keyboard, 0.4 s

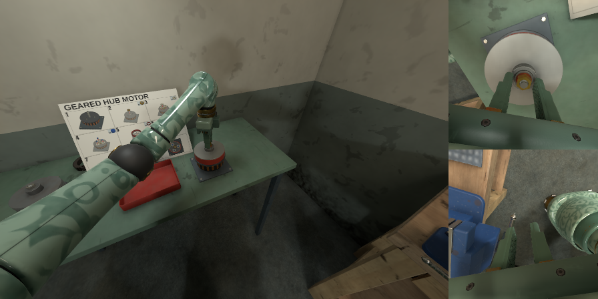R 496 330 -54, 1 100 -1, -56 0 -83, 21. L -62 356 471, 0 100 0, 13 0 99, 30. Base. Camera 484, 0 64 77, 100 0 0

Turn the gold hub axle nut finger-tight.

L> a1 w1 q24
